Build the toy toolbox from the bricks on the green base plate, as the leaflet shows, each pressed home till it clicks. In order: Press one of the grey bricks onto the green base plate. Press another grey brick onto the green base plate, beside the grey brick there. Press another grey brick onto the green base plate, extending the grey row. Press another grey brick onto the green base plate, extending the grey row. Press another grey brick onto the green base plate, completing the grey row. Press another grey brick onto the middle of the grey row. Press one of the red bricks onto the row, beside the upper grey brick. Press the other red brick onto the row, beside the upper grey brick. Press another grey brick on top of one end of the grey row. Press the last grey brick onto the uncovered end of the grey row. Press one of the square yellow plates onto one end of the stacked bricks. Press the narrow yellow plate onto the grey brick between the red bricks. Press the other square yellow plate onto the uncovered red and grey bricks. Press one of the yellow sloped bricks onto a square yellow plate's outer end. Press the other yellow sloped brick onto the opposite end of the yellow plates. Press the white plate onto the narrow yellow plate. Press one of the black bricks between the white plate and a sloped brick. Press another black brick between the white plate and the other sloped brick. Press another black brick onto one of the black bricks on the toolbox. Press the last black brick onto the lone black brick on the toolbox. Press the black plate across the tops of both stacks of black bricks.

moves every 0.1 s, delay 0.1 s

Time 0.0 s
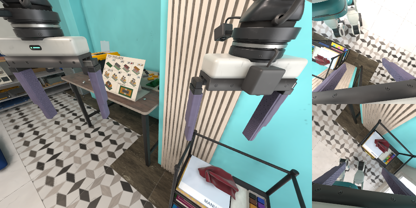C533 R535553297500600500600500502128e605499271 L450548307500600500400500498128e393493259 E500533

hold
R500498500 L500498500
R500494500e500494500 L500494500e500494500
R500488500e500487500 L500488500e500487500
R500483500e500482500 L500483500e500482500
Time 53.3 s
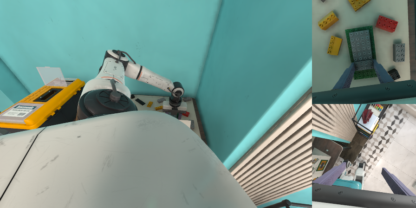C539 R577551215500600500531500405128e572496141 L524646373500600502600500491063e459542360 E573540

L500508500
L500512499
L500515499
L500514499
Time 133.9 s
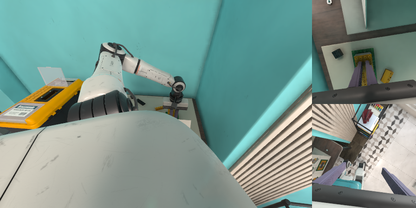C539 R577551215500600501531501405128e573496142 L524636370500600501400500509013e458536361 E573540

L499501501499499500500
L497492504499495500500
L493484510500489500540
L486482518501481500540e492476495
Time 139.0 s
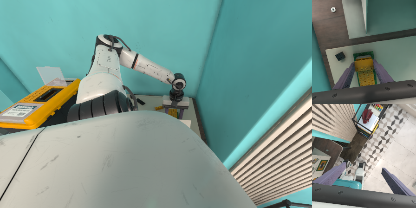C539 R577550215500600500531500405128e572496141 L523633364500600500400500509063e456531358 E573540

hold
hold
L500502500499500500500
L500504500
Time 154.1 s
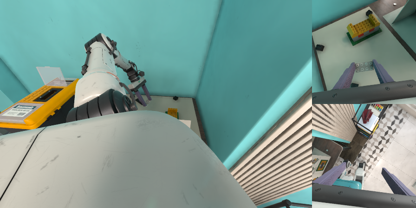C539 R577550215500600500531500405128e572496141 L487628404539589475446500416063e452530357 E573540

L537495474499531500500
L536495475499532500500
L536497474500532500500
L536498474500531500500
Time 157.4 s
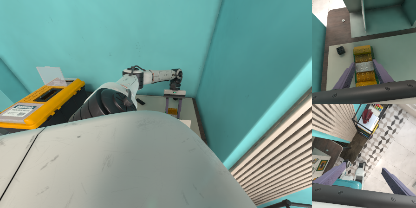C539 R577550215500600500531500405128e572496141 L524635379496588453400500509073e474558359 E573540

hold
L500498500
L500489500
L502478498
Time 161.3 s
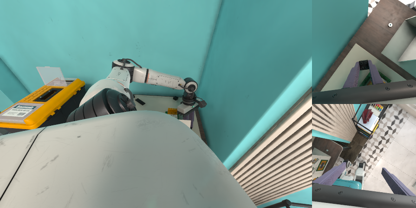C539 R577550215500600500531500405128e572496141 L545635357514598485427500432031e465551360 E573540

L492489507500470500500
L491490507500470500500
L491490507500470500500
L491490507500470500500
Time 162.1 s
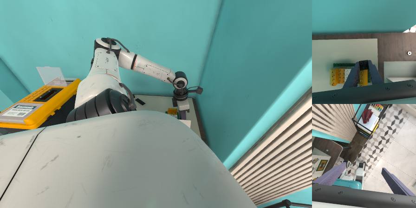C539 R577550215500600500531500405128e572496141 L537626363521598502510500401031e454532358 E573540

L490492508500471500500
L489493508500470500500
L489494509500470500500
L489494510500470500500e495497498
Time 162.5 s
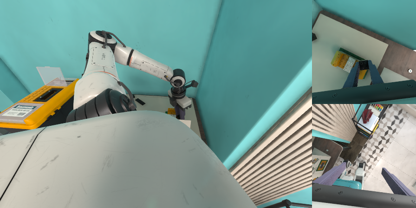C539 R577550215500600500531500405128e572496141 L532622368517598512558500419031e452526356 E573540

L489496510500470500500
L488499509500470501500
L488502509500470501500
L490505508500470500500
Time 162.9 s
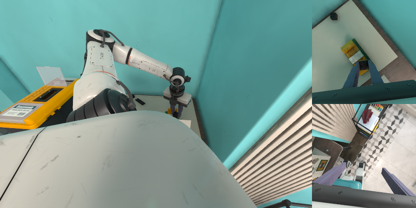C539 R577550215500600500531500405128e572496141 L527621372509598518589500454031e451526356 E573540

L492510507500470500500
L493514505500472500500
L496518503500482500500
L499519501
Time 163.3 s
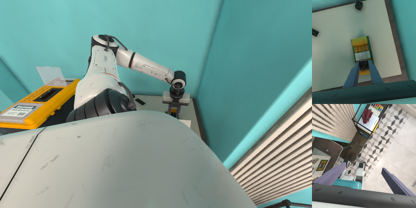C539 R577550215500600500531500405128e572496141 L524627374502598520600500490031e454531358 E573540

L500512500
hold
hold
hold
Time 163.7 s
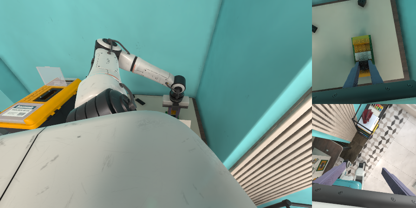C539 R577550215500600500531500405128e572496141 L524630374502598521600500491031e454533358 E573540

L500504499
L500507499
L500507499
L500506500
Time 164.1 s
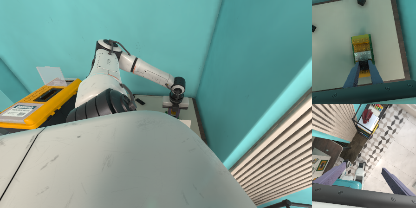C539 R577550215500600500531500405128e572496141 L524633374502598521600500491031e455534358 E573540

L500506500
L500508500
L500510500
L500513500
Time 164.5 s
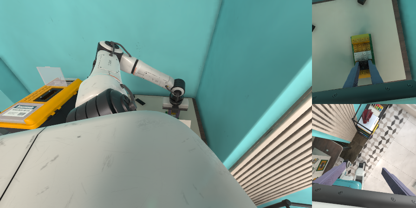C539 R577550215500600500531500405128e572496141 L524634374502598521600500491031e455535359 E573540

L500512499
hold
hold
L500506499499500500510
L500501500499500500515
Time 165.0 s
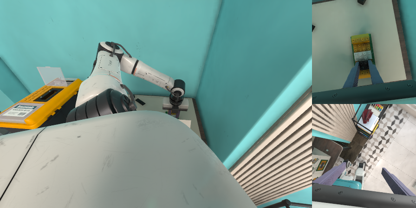C539 R577550215500600500531500405128e573496142 L524634374502598521600500491031e456535359 E573540

L500500499
hold
hold
hold
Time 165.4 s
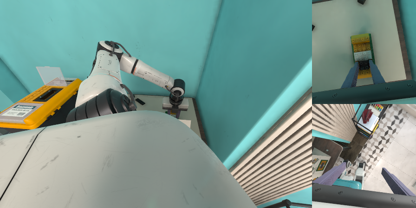C539 R577550215500600500531500405128e572496141 L524634373502598521600500491046e455535359 E573540

hold
L500498501
L500486501
L498475503500499500500
L483477517502495500500
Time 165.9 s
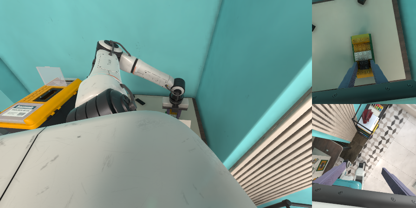C540 R577550215500600500531500405128e572496141 L524630374502598521600500491046e454531358 E573540

L468485532503491500500
L460493540504489500500
L458500542504489500500
L458503543504488500500
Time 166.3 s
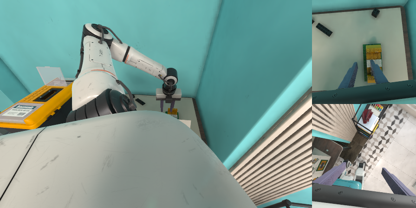C539 R577550215500600500531500405128e572496141 L509625388499597526600500505046e448518353 E573540

L458505543505488501500
L458506542505489501500e496499498
L458507542504489501500
L459508542505488501500
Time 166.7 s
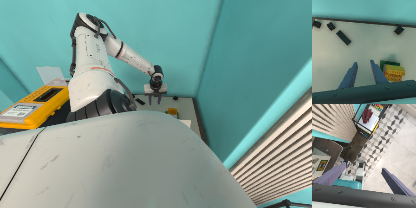C539 R577550215500600500531500405128e572496141 L490627407493595531597500523046e446517352 E573540

L459509541505488502500
L459509541504488502500
L458510541504489502500
L459511541505489502500
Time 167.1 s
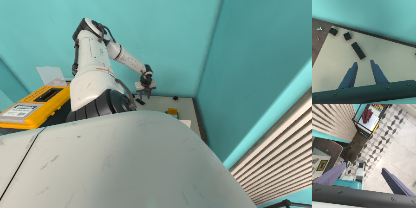C539 R577550215500600500531500405128e572496141 L474630423486593534592500538046e448520353 E573540

L460512541505488502500
L460514541504488503500
L462514539504489503500
L471513530503492502500
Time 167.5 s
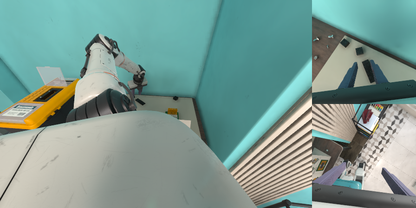C539 R577550215500600500531500405128e572496141 L453637443475590536583500556046e454537358 E573540

L481510519502495502500
L491505509
hold
L500500500501500500500
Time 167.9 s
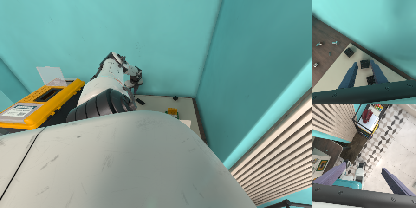C540 R577550215500600500531500405128e572496141 L445640450471589536579500561046e458545359 E573540

hold
hold
L499507502
L498513504
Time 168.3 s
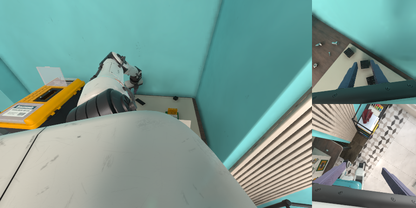C539 R577550215500600500531500405128e572496141 L445640450471588537579500561046e458546359 E573540

L499515502
L500512500500500500460
L500507500500500500460
L500503501500500500460
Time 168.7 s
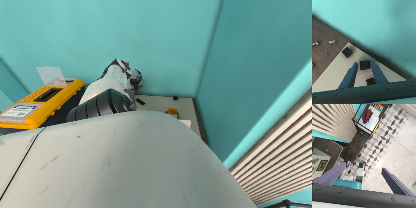C539 R577550215500600500531500405128e572496141 L445646451472588537579500561045e461552359 E573540

L501502500500500500465
hold
hold
hold
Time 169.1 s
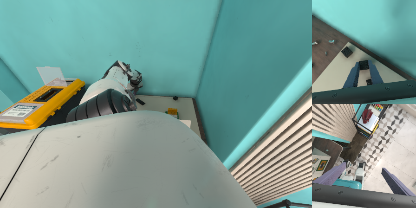C539 R577550215500600500531500405128e572496141 L445646451471588537579500561030e461552359 E573540

L501502500500500500500
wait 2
L502489499
L506478496500501500500
L515476487500505500500
L527482478500508500500
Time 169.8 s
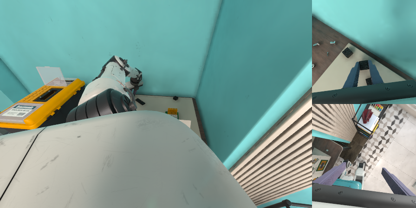C540 R577550215500600500531500405128e572496141 L446641450471588538579500561030e458546359 E573540

L534485473500509500500
L539486468499511499500
L542487465499512499500e487474492
L544487465499512500500e490481493
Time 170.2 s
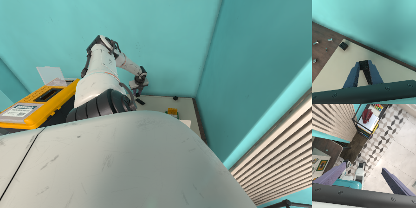C540 R577550215500600500531500405128e572496141 L462633437478588542588500547030e450526355 E573540

L545488465499512500500
L544490465499512500500
L544491464499512500500
L544491464499512500500
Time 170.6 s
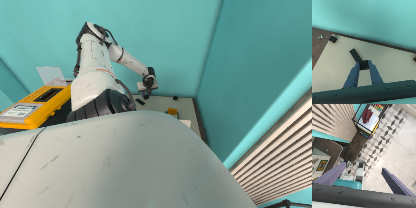C539 R577550215500600500531500405128e572496141 L480628424485588545595500532030e448521354 E573540

L544491465499512500500
L545492465500512499500
L545494465500512499500
L544496464499512500500
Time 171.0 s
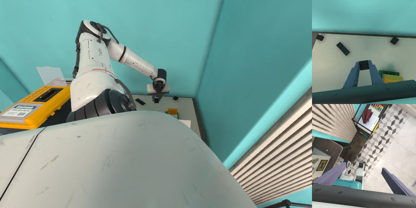C539 R577550215500600500531500405128e572496141 L500624408494588547599500513030e448521354 E573540

L544499464499511500500
L545504465500512500500
L536510472500510500500
L518517486
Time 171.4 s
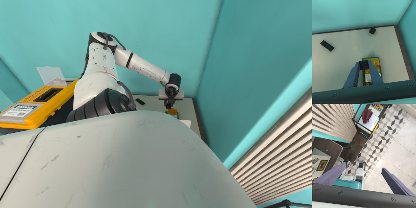C539 R577550215500600500531500405128e572496141 L523624391503588547600500493030e454533358 E573540

L505517496
L500509500
L499502501
hold
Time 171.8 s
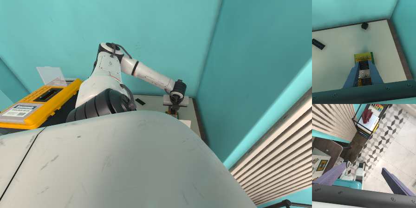C540 R577550215500600500531500405128e572496141 L526629389504588547600500491030e456536359 E573540

hold
L500504502499500500500
L500508504498500500500
L500509502
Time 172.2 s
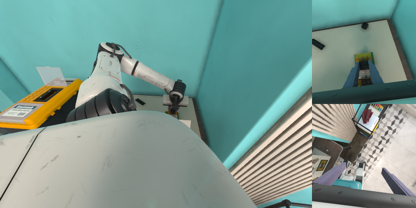C539 R577550215500600500531500405128e572496141 L525630390504589546600500491030e456536359 E573540

L500507500499500500500
L500506500
L499507500
L499511500
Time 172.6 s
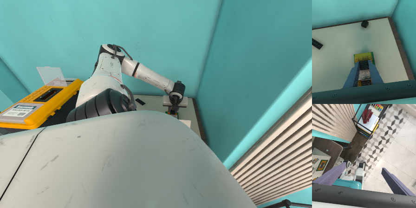C539 R577550215500600500531500405128e572496141 L525633390504589545600500491030e456537359 E573540

L499514500
L499512500
hold
hold
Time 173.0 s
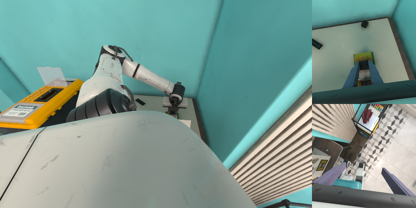C539 R577551215500600500531500405128e573496142 L526633391504589546600500491030e457538360 E573540

L499507500498500501510
L499502500498500501515
L499501500
hold
hold
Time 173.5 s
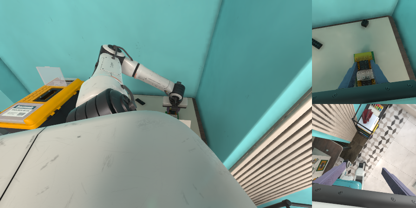C540 R577550215500600500531500405128e572496141 L525634390504589545600500491045e456538359 E573540

L501497501
L502488505501502500500
L503480512501505499500
L508484531502510499500
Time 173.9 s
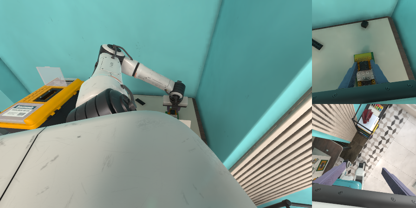C540 R577550215500600500531500405128e572496141 L526630392505589545599500489045e455535358 E573540

L514494549504515499500
L516503557504518499500
L516508557504519498500
L515511556505519498500
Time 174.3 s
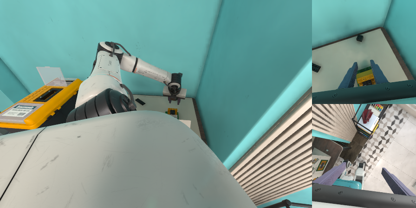C540 R577550215500600500531500405128e572496141 L530628410515587547595500470045e456536359 E573540

L515514554505518498500
L514515548504516497500
L512515542504514497500
L510514536504513498500
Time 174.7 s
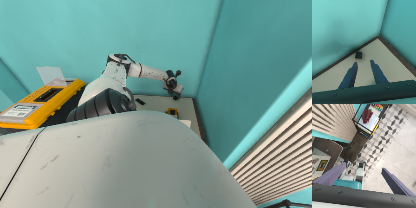C540 R577550215500600500531500405128e572496141 L537634436532583545582500443045e464551360 E573540

L508514528503510498500
L505512519502507499500
L503507509
hold
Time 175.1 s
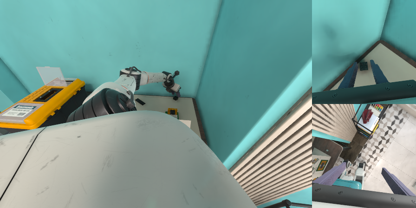C540 R577550215500600500531500405128e572496141 L539639447540581543574500432045e473561359 E573540

hold
hold
L499507500
L500513500
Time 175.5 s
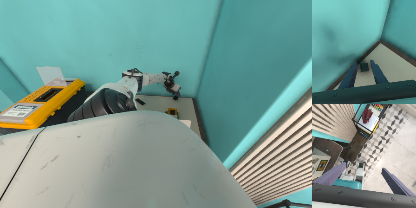C539 R577550215500600500531500405128e572496141 L539640447539581543574500432045e473561359 E573540

L500514500
L500512500500501499460
L500508500500500499460
L500504500500500500460
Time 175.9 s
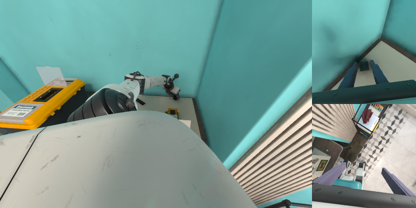C539 R577550215500600500531500405128e572496141 L539646447540581543573500432045e476565358 E573540

hold
L500500500500500500469
hold
hold
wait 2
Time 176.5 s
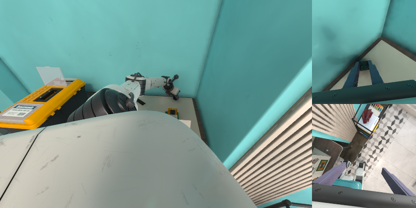C539 R577550215500600500531500405128e572496141 L539646447540581543573500432030e476565358 E573540

hold
L498489493500504500500
L496479484500509500500
L492473468500516500500
L490472453499522500500
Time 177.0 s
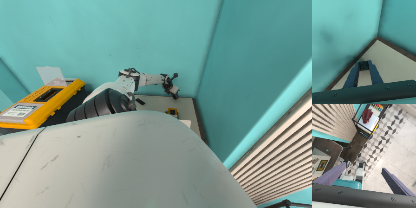C540 R577550215500600500531500405128e572496141 L537639439545581538564501423030e464555359 E573540

L490474449499524500500
L490478451499523500500e483446497
L489480450499523500500
L487480447499525500500
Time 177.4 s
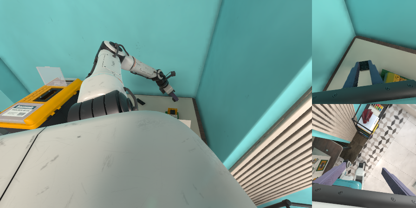C539 R577550215500600500531500405128e572496141 L533628417555581520533501406030e454530358 E573540

L485484442499526500500
L486488440499526499500
L489496451499522499500
L493506470499515500500
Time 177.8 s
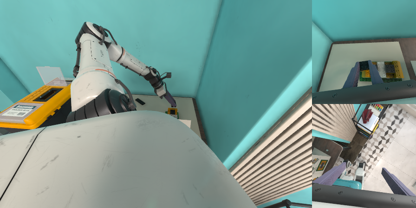C539 R577550215500600500531500405128e572496141 L528623395559581501501501400030e448521354 E573540

L497508485499508500500
L499504495
hold
hold
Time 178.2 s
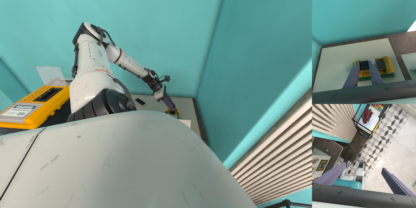C539 R577550215500600500531500405128e572496141 L527625389559581494491500400030e446522353 E573540

L500501500
L501503500
L501504499
L500504499
L500505500
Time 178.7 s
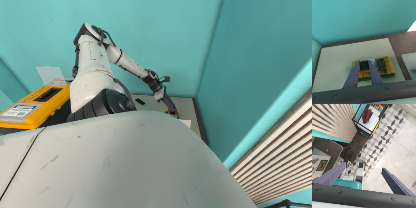C539 R577550215500600500531500405128e572496141 L527626389559581494491500400030e446522353 E573540

L501506500
L501508500
L501511499
L501513499500500501500
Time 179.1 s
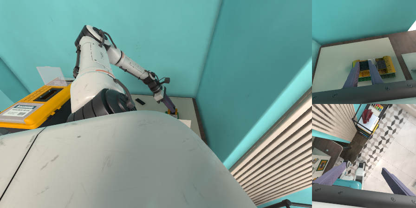C539 R577550215500600500531500405128e572496141 L527628389559580494491500400030e447524354 E573540

L501512499
hold
hold
L501507499500500501510
L500502500500500501515
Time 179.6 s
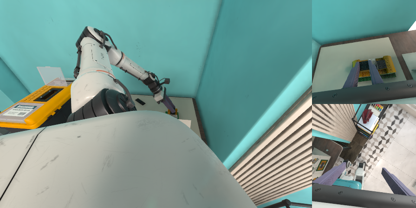C539 R577550215500600500531500405128e573496142 L527628389559580495491500400030e447524355 E573540

L500500500
hold
hold
L500498500
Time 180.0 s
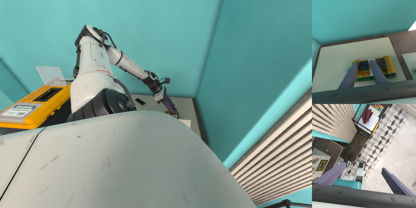C539 R577550215500600500531500405128e572496141 L527628389559581495491500400045e447523354 E573540

L500487500
L497476502500499500536
L482478512500492500500
L466486523500484500500
